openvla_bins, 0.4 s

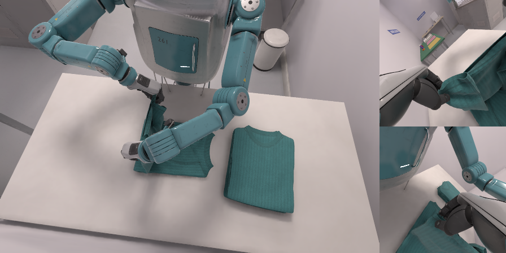R -139 -109 715, -1 40 92, 98 18 -6, 0, tips 17 40 123, 22 55 125, 5 54 124. L -169 102 635, -1 40 92, 100 8 -3, 1, tips 16 -41 122, 21 -57 125, 4 -57 125. Base. Camera 860, 1 -40 -92

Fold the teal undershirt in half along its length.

97 113 103 128 128 128 0 128 128 128 128 128 128 128 128 128 98 114 104 127 127 127 0 128 128 128 128 128 128 128 128 128 128 128 128
